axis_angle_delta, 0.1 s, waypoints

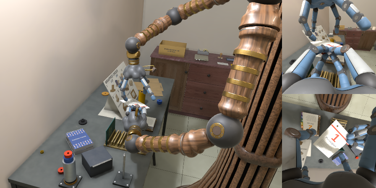R 533 -71 271, -14 8 -99, 56 83 -2, 119, tips 0 -69 179, 146 0 158, 0 70 179, -146 0 157. L 504 20 226, 23 -97 -1, -71 -17 69, 4, tips 0 12 177, 12 1 177, 0 -12 177, -12 0 177. Base. Camera 263 1052 878, 19 -87 -46, -97 -25 7

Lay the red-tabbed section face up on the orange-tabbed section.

right position: 0.2 0.5 -0.1; rotation: 0.42 -0.70 0.59 0.9; gripper: 11.9; thumb: 0.0 0.0 0.0; index: 0.0 0.0 0.0; middle: 0.0 0.0 0.0; ring: 0.0 0.0 0.0
left position: -0.4 -0.7 0.0; rotation: -0.44 0.82 0.36 1.7; gripper: 0.0; thumb: 0.0 -1.7 -1.1; index: -2.7 -0.5 -1.9; middle: 0.5 2.7 -1.9; ring: 2.6 0.4 -1.9
base: 0.0 0.0 0.0
